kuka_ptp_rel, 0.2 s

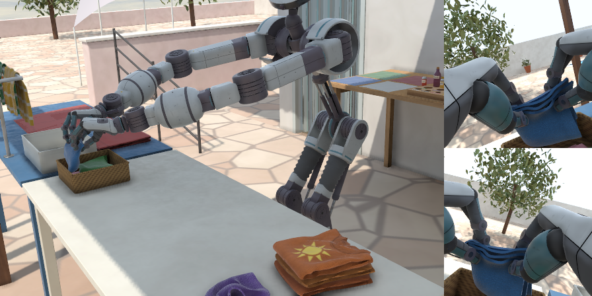R joints 106 29 -97 54 -11 -9 122, 1112 -165 177, 57 37 -73, 80 -4 60, 6, tips 21 39 154, 30 64 155, 7 65 155. L joints 106 9 -97 43 1 -11 109, 1115 -80 174, 52 -42 -74, -80 6 -60, 5, tips 23 -39 155, 31 -64 155, 8 -64 155. Torso joints 453. Base. Camera 1638 1887 747, -48 -82 -30, -85 52 -5

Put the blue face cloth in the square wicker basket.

R: PTP_REL {A1 -0.68, A2 -0.14, A3 0.90, A4 -0.38, A5 -0.61, A6 0.19, A7 -0.22}
R: GRIP(0.0)
L: PTP_REL {A1 -0.60, A2 -0.29, A3 0.83, A4 -0.72, A5 -0.81, A6 0.36, A7 -0.14}
L: GRIP(0.0)
